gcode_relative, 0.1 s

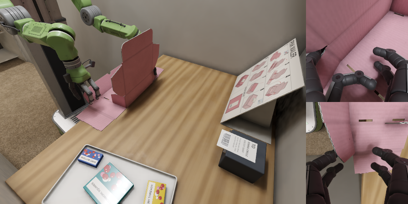R 548 -140 856, 13 3 -99, 98 17 13, 61, tips 19 -38 147, 18 38 147, -18 38 147, -18 -38 147. L 605 159 838, 67 -41 -62, -62 -76 -17, 86, tips 18 37 140, 18 -65 146, -18 22 98, -18 46 147. Base. Camera 1096 -363 1318, -46 57 -68, 76 64 3

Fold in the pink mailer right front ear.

T1 G91 G1 X7.5 Y5.1 Z7.3 A0.6 B-1.8 C0.0 S60.3
T2 G91 G1 X0.0 Y0.0 Z0.0 A0.0 B0.0 C0.0 S83.2
